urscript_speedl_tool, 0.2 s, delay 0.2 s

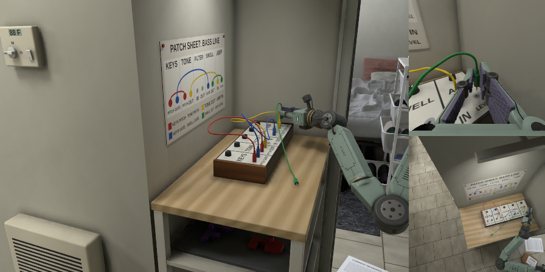R 315 371 1373, -51 8 86, 86 0 51, 11. Base. Camera 484, -1 32 95, 100 3 0

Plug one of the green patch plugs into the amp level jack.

speedl(in_tool([-0.034, -0.004, 0.000, 0.00, -0.02, -0.03]), a=5)
rq_move(255)
set_base([0.000, 0.000, 0.00])
